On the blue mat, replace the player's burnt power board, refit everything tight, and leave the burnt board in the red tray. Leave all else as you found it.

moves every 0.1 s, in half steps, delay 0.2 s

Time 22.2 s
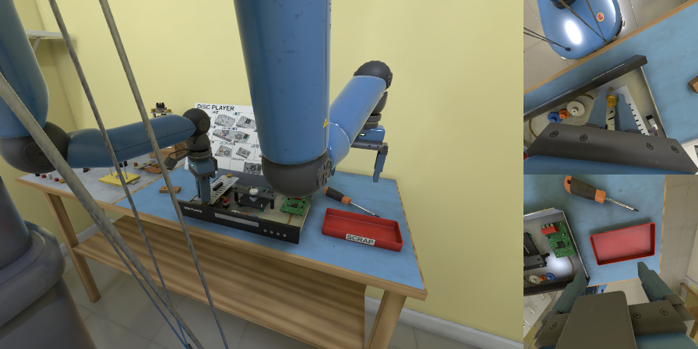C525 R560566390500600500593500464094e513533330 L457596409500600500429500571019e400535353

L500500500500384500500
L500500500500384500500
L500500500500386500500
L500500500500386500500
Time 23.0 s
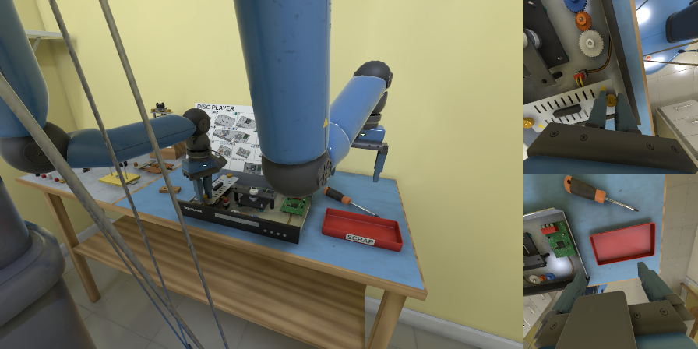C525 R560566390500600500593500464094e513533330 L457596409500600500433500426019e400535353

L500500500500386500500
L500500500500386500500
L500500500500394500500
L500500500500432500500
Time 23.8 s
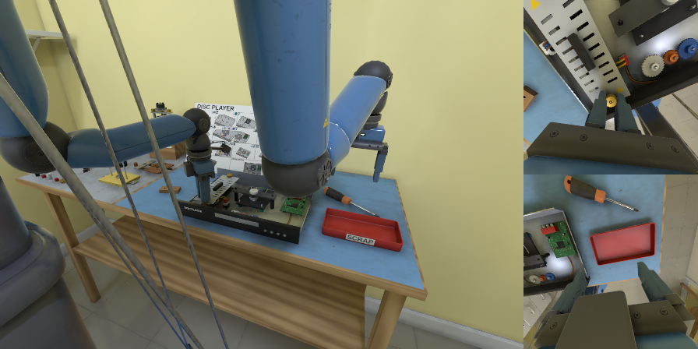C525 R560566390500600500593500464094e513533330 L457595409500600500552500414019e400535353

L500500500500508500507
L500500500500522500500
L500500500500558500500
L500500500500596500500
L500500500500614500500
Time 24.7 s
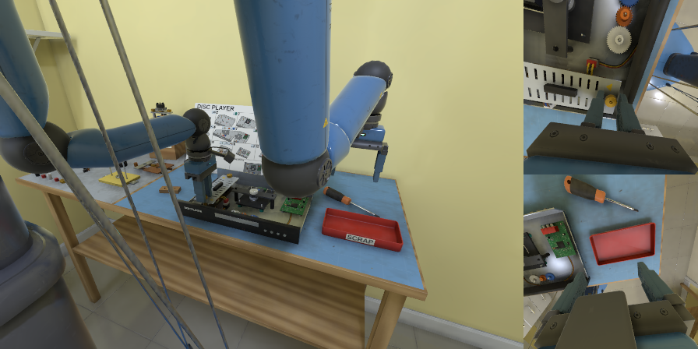C525 R560566390500600500593500464094e513533330 L457596409500600500458500409026e400535353

L500500500500618500500
L500500500500618500500
L500500500500616500500
L500500500500616500500
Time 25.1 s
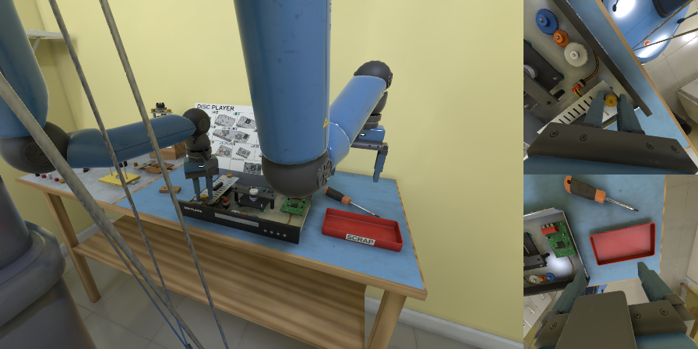C525 R560566390500600500593500464094e513533330 L457596409500600500403500476026e400535353

L500500500500618500500
L500498500500618500500
L500498500500616500500
L500498500500616500500
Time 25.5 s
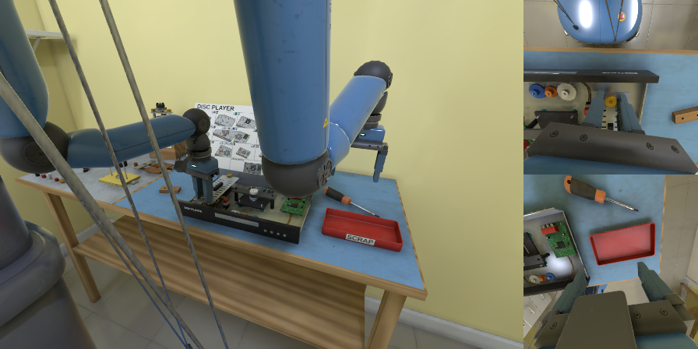C525 R560566390500600500593500464094e513533330 L457596409500600500427500568026e400535353

L500500500500616500500
L500500500500616500500
L500500498502618500500
L498500498502618500500
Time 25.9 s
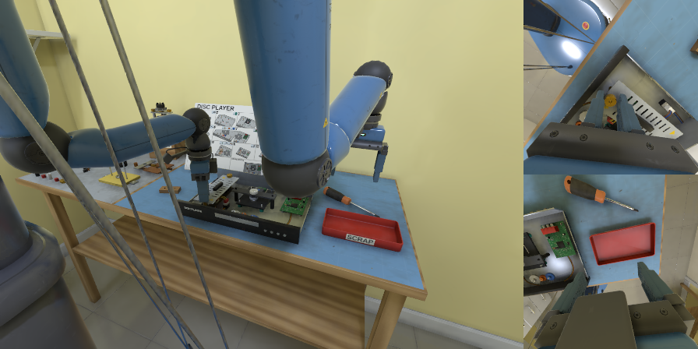C525 R560566390500600500593500464094e513533330 L457595409500600499494501600026e400535353

L498500500500616500500
L500498500500616500500
L500498500500616500500
L500500500500616500500
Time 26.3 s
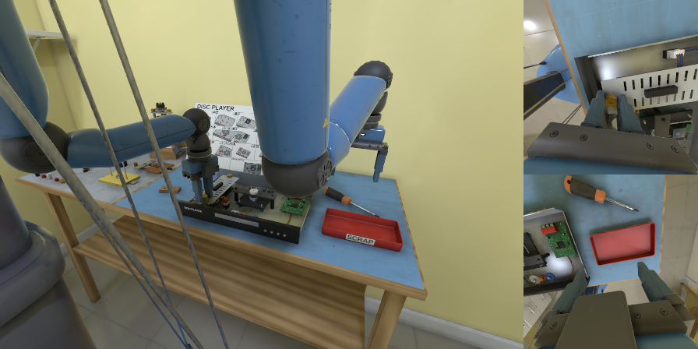C525 R560566390500600500593500464094e513533330 L457595409500600500581500559026e400535353

L500500500500618500500
L500500500500618500500
L500498500500608500500
L500500500500568500500
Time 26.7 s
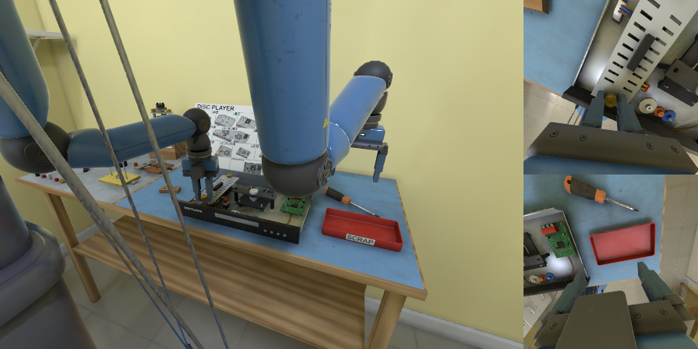C525 R560566390500600500593500464094e513533330 L457595409500600500597500475026e400535353

L500500500
hold
hold
hold
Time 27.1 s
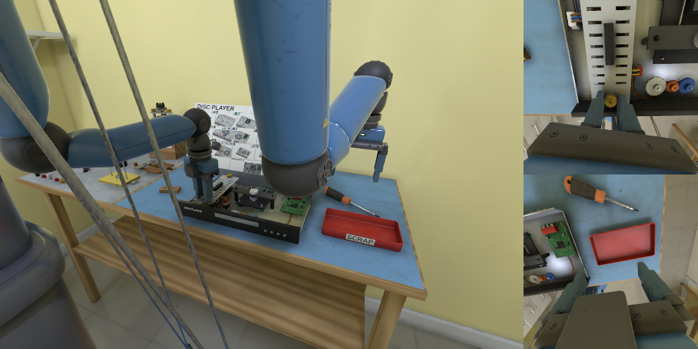C525 R560566390500600500593500464094e513533330 L457595409500600500585500447026e400535353

hold
L498498500
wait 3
L500500498500494500489
L500500498500488500500
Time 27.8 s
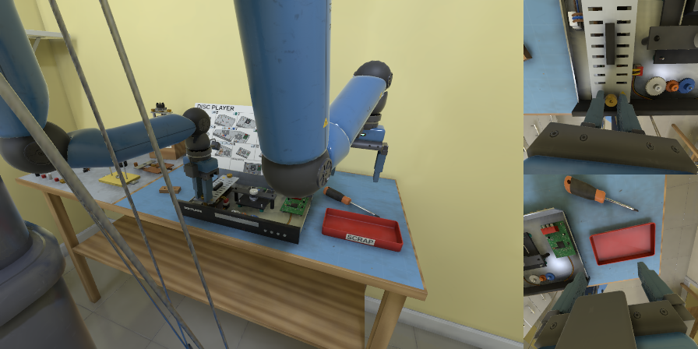C525 R560566390500600500593500464094e513533330 L457595409500600500585500447026e400535353

L500500500500480500500
L500500500500466500500
L500500500500434500500
L500500500500402500500
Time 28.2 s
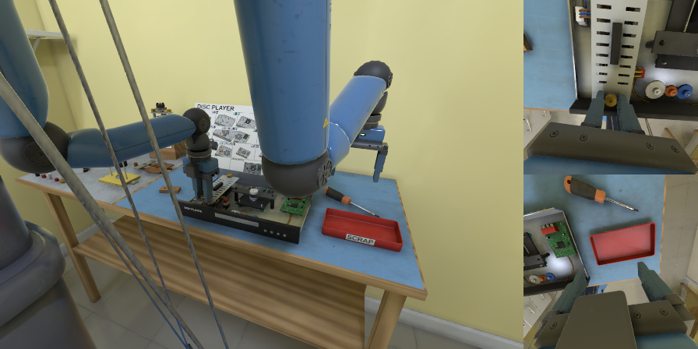C525 R560566390500600500593500464094e513533330 L457595409500600500591500458026e400535353

L498500500500390500500
L498500500500386500500
L498500500500386500496
L498500500500384500500
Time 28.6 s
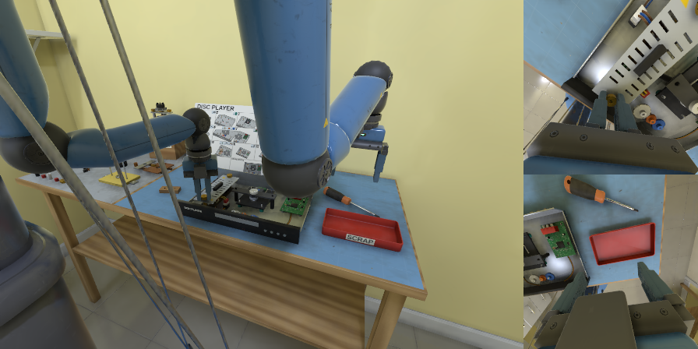C525 R561566390500600500593500464094e513533330 L457595409500600500592500539018e400535353

L498500500500384500500
L498500500500386500500
L498500500500386500500
L498500500500386500500
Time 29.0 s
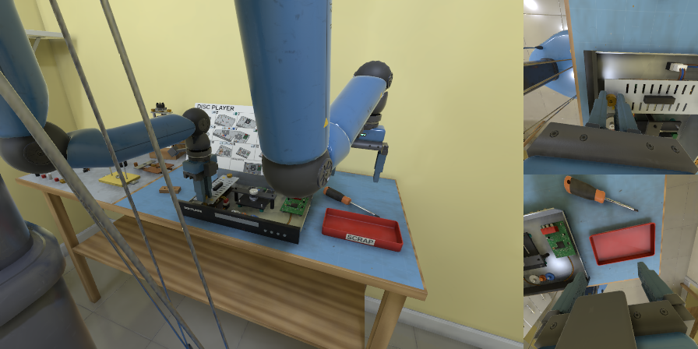C525 R561566390500600500593500464094e513533330 L457595409500600500539500592018e400535353

L498500500500386500500
L498500500500384500500
L498500500498384500500
L498500500498386500500
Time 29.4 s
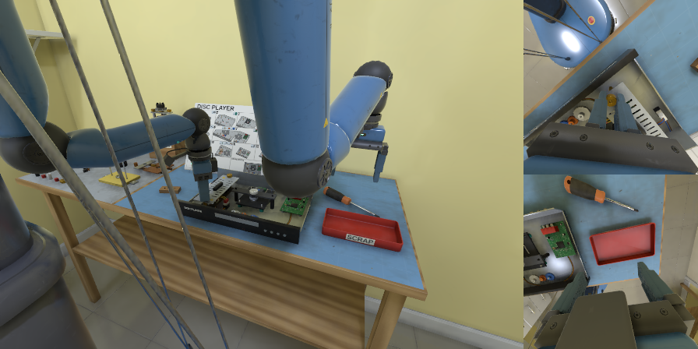C525 R561566390500600500593500464094e513533330 L457595409500600500456500590018e400535353

L498500498500386500500
L498500498500384500500
L498500498498386500500
L498500498498386500500
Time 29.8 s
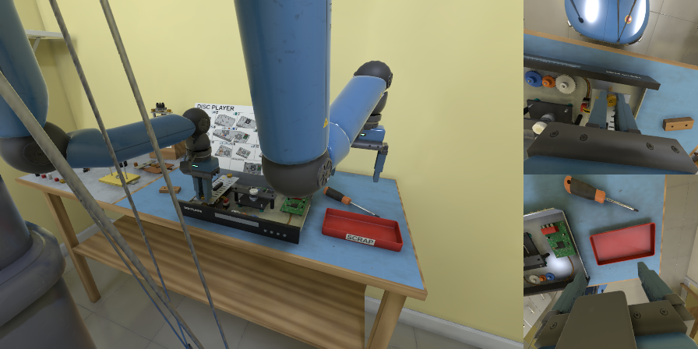C525 R560566390500600500593500464094e513533330 L457595409500600501403500524018e400535353

L498500498500384500500
L498500498500384500500
L498500498500386500500
L498500498500386500500
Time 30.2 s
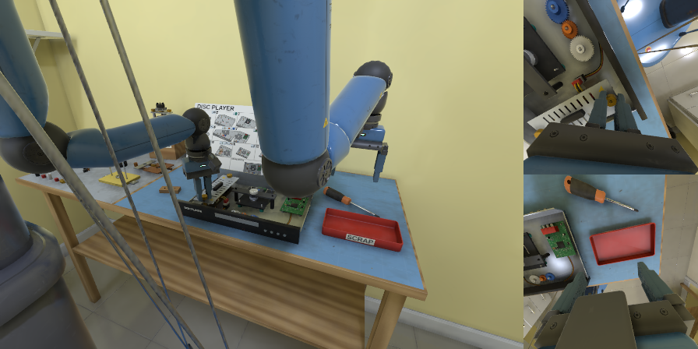C525 R560566390500600500593500464094e513533330 L457595409500600500419500441018e400535353

L500500498500386500500
L500500500500386500500
L500500500500386500500
L500500500500392500500
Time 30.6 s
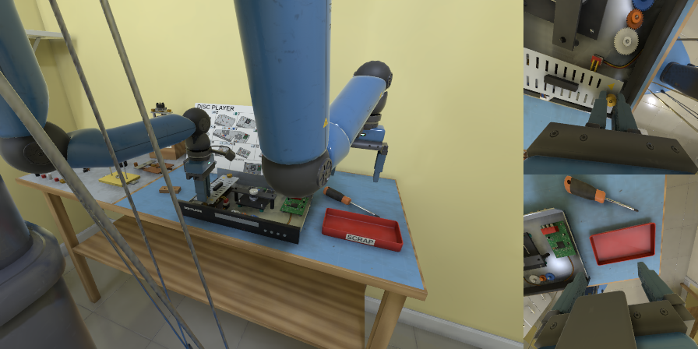C525 R560566390500600500593500464094e513533330 L457595409500600500503500400018e400535353

L500500500500432500500
hold
hold
hold
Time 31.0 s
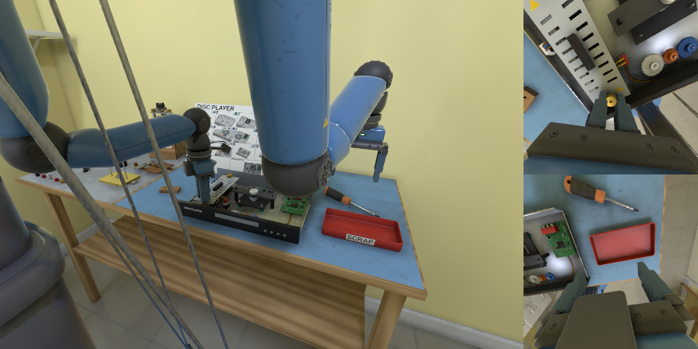C525 R560566390500600500593500464094e513533330 L457595409500600500552500414018e400535353

L500500500500508500510
L500500500500522500508
L500500500500560500500
L500500500500596500500
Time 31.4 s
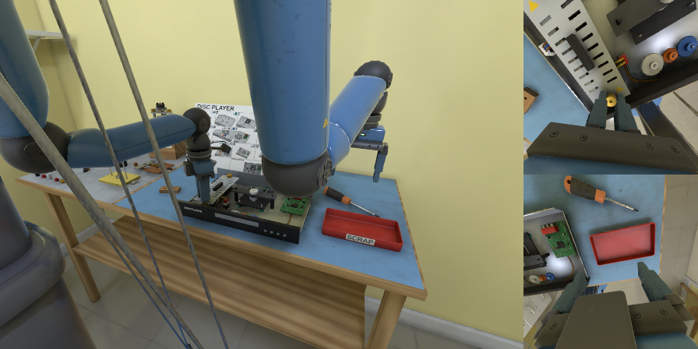C525 R560566390500600500593500464094e513533330 L457595409500600500548500412018e400535353

L500500500500612500500
L500500500500616500500
L500500500500618500500
L500500500500618500500
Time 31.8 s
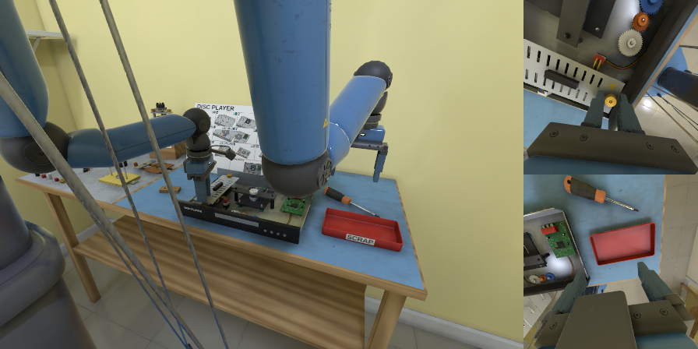C525 R560566390500600500593500464094e513533330 L457595409500600500479500402026e400535353

L500498500500616500500
L500498500500616500500
L500500500500616500500
L500500500500616500500
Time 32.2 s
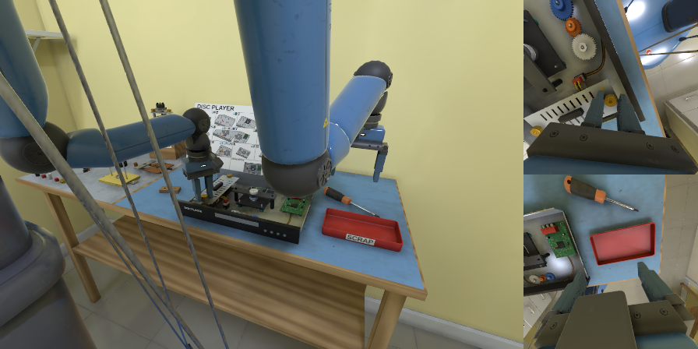C525 R560566390500600500593500464094e513533330 L457595409500600501406500465026e400535353

L498500500500616500500
L498500500500618500500
L500500500500618500500
L500498498500616502500
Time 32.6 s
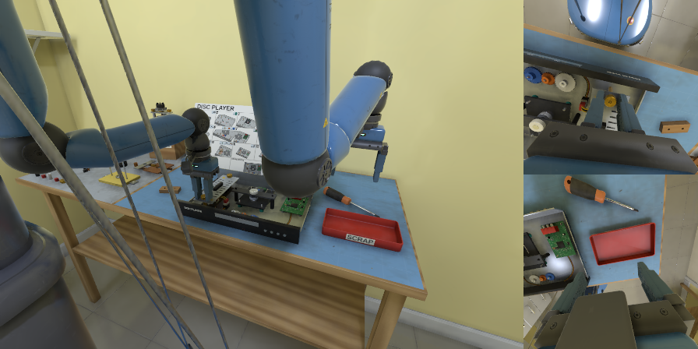C525 R560566390500600500593500464094e513533330 L457595409500600500408500540026e400535353

L500498498500616502500
L500500500500618500500
L500500500500618500500
L500500500500616500500
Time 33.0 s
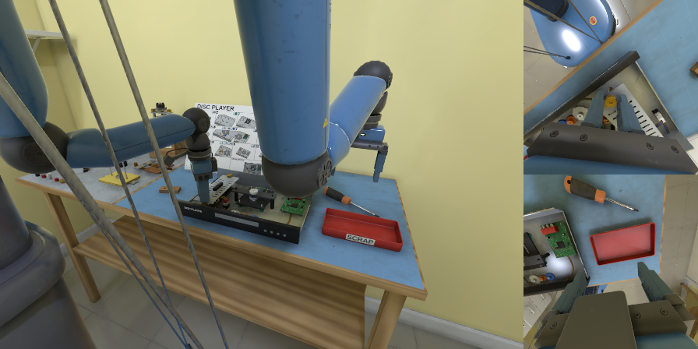C525 R560566390500600500593500464094e513533330 L457595409500600500473500596026e400535353

L500500500500616500500
L500500500500616500500
L500498500500616500500
L500498500500616500500
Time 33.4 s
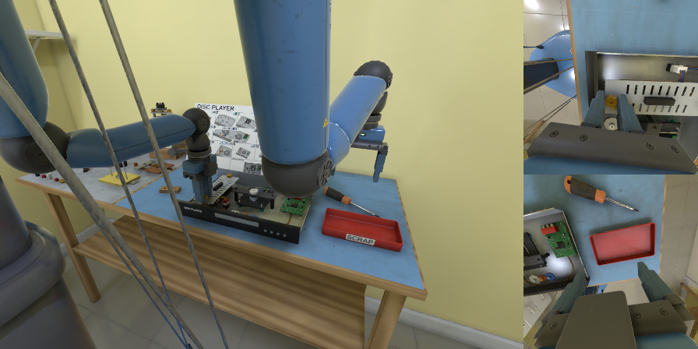C525 R560566390500600500593500464094e513533330 L457595409500600500566500575026e400535353

L500500500500618500500
L500500500500618500500
L500498500500616500500
L500498500500608500500
